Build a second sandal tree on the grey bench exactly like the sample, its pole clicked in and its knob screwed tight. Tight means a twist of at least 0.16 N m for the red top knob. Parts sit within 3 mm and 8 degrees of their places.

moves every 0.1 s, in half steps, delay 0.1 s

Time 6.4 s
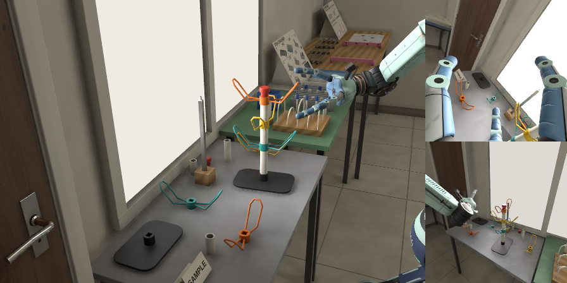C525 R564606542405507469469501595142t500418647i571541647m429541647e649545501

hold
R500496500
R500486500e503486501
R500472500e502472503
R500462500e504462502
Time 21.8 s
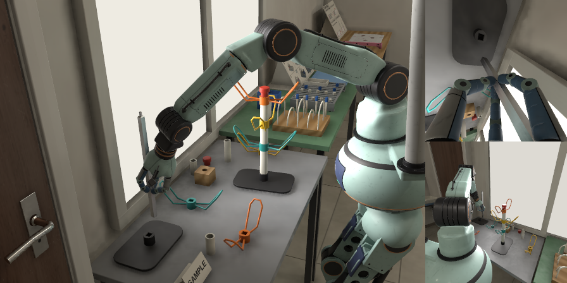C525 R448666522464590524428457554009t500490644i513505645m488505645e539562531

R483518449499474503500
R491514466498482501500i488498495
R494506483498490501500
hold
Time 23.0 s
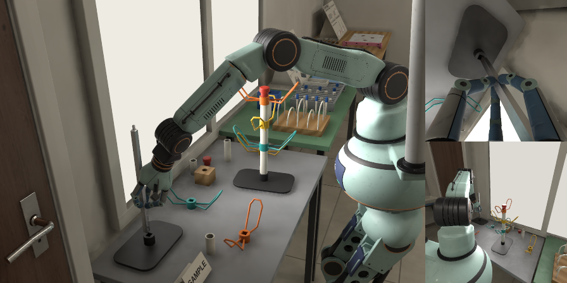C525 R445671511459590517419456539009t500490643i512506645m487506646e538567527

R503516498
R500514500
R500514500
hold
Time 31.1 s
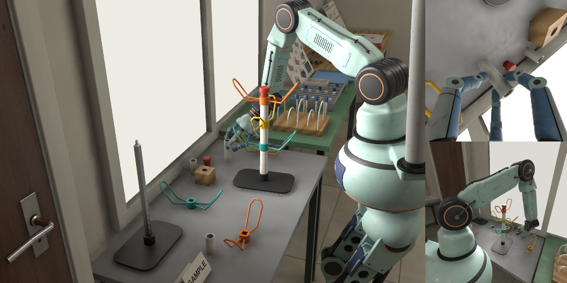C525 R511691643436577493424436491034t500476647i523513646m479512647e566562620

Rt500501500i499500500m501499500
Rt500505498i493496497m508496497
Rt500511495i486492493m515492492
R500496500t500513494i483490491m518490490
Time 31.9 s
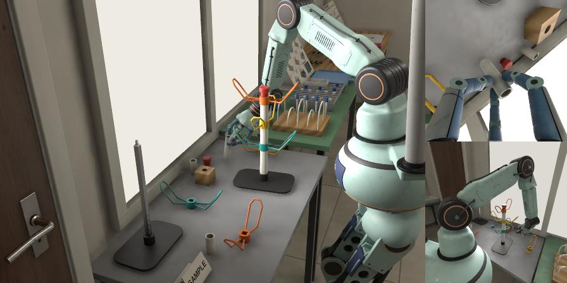C525 R511686643436577493424436491021t500485643i520509645m482507645e567558619

R500480500t500503499i487496495m513498495
Ri487497495
Rt500501499i489498496m511500495
Rt500499500i490499497m510500496
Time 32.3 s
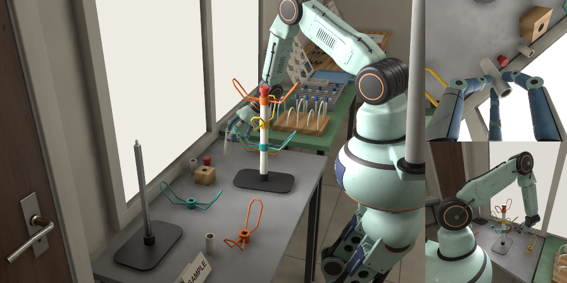C525 R512682643436577493424436491021t500485644i520509645m482507645e568554617

Ri491499497m510501497
Rt500501500i488498496m512499496
R498496504t500503499i486497494m513498495
R492482514501504502500
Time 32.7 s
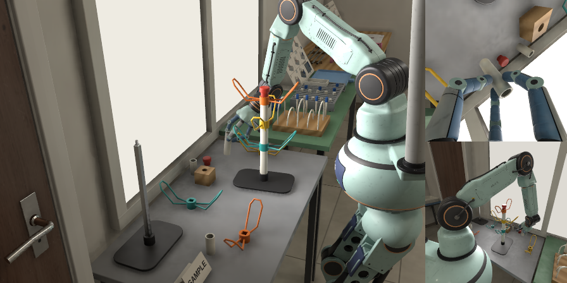C525 R512682643436577493424436491022t500485644i520509646m482508645e568554617

R488462526503510501500t500501500i487497495m512499495
R480440536504516500500i489498495
R470422539507520500500t500499500i489498496m511500496
R464412534509526499500t500499500i490499496m510500496
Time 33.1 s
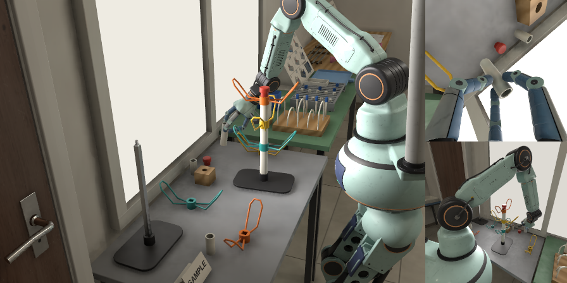C525 R508672650436577500423436497022t500485644i520510645m482508645e570549614

R462406526511532498500t500498501i491499497m509501497
R458404512513534499500t500501500i488498495m511500495
R457406499515534498500t500504499i488495495m512495495
R454408486514532496500t500504498
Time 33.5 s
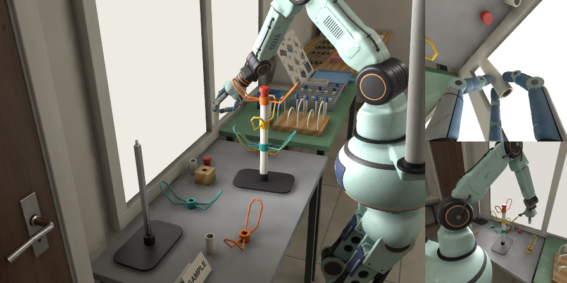C525 R499652655439576522424436509022t500484644i520510645m482508645e571536602

R452410476511532495500m511496495
R448412462509530495500t500501499i490497496m510499496
R450420446504524495500i491498497m509500497
R452430431501516494500t500501500
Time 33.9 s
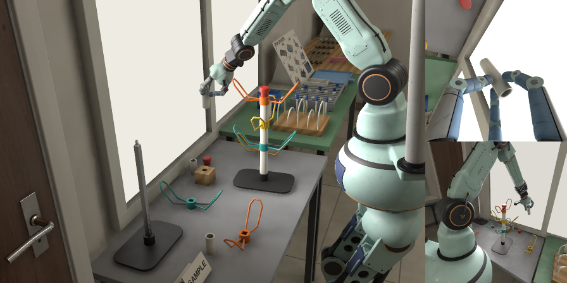C525 R489633648449576540425438521022t500484644i520509645m482507645e572527586

R458442420497512495500t500502499i490497496m511499496
R461454414495506496500i489497495
R462462408493502497500t500501499i489497496m510499496
R463468405493502497500i490497496
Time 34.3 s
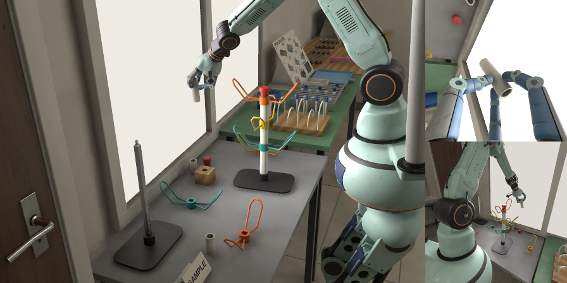C525 R480621631455578542424441528022t500485644i520509645m482507645e573522575

R464472404493500497500i489497496m511499496
R465474402492498498500t500503499i488496495m512498495
R465476402493496500500i487496494m513497494
R468480402493496500500i486496494m514497494
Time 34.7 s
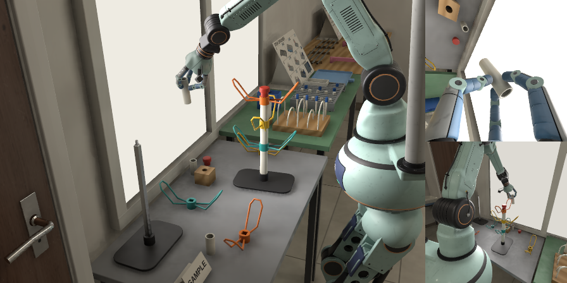C525 R473614609456581538423444531022t500485643i520509645m482507645e574520567

R467480401493496500500m513498494
R470480401493494500500i487496495
R470482401493494500500i487497495m513498495
R468484400494494501500t500502499
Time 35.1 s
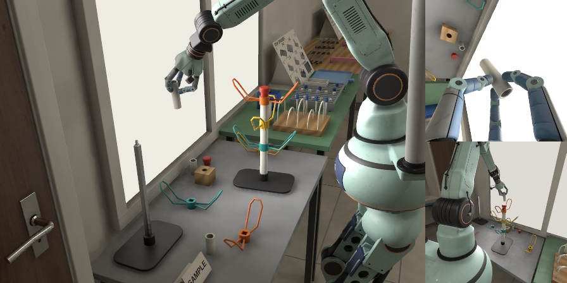C525 R466610587455583533422445531021t500485643i520509645m482507645e572520561

R471486400494494501500m512499495
R471486400494494499500
R471484400494494499500i488497495
R472486397494492501500t500501500
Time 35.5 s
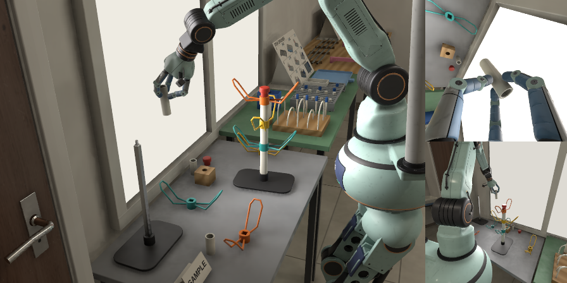C525 R459607565454584528421447530021t500485643i520509645m482507645e570522554

R474486401494492501500
R474486401496494500500i487497495m513499495
R474488396496494500500m512499495
R474488396494492501500i489498496m511500496
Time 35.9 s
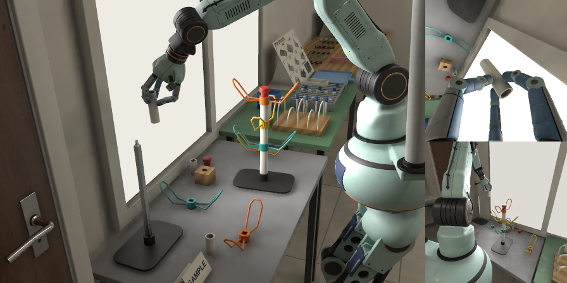C525 R453603542452585523420447528022t500485644i520509645m482507645e565525547

R476486400494492501500t500500499
R478488403497494502500t500499500i490499496m510501496
R479490412497494502500
R483492431497494502500t500503499i486497494m513499494
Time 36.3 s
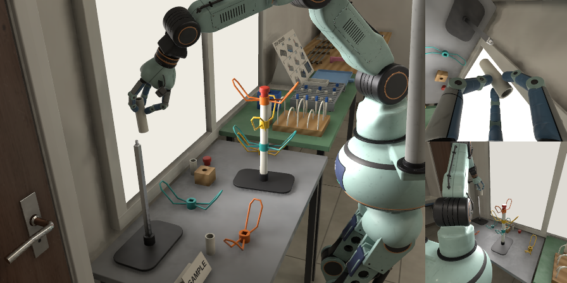C525 R448601520451585518419448526023t500484644i520509645m482508645e560531538

R489494452t500506497i484493493m515493493
R496496474498498501500t500507497i483493492m516493492
hold
Rt500505498i484494493m516496493
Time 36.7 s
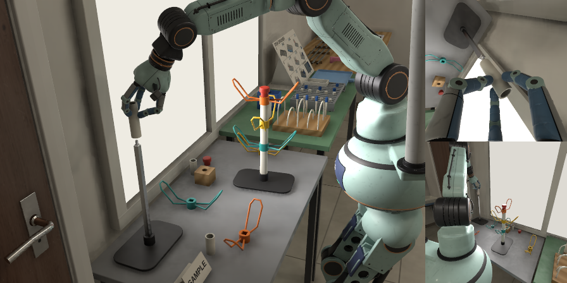C525 R446600511450585515419447525020t500486643i520508645m482506645e558535533

Rt500504498i485495493m515496493
Rt500503499i486495494m514497494
Rt500502499i487496495m513498495
hold
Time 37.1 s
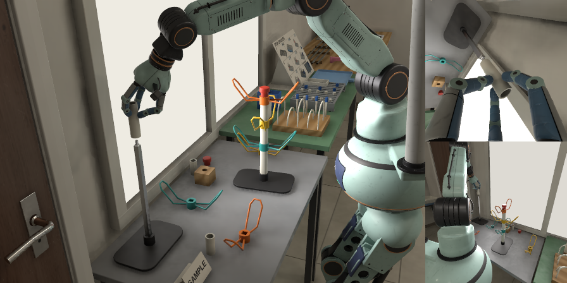C525 R446600511450585515419447525021t500485643i520508645m482507645e558535533

Rt500502499i488497495m512499495
R500502500m512499496
R500510500497500499500t500501500i489497496
R499518498494500499500m512499496
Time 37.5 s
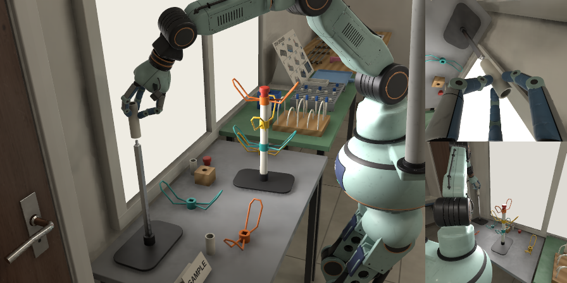C525 R446600511450585515419447525021t500485643i520509645m482507645e558535533

R499522498i489498496
R500524500t500500499i490498496m510500496
R500524500t500499500i491499497m509501497
R501524502i492500497m508501497
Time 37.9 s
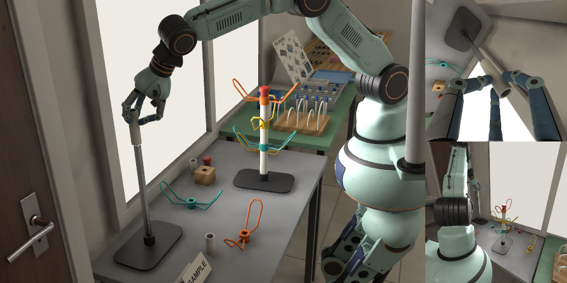C525 R446605511450586513418449526022t500484644i520509646m482508645e557535534

R501532502t500501500i489498496m511500496
R500542500t500503499i488496495m511496495
R499558498t500504499i487495495m512495495
R500574500501500502500t500503499
